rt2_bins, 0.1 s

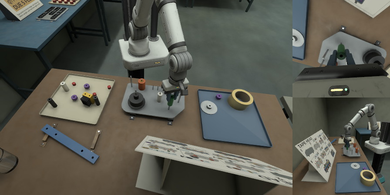R 584 54 141, 1 0 -100, 6 -100 0, 26. Base. Camera 980 -186 721, -59 16 -79, 24 97 2

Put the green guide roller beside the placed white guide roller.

0 127 128 121 128 128 128 255 128 128 128
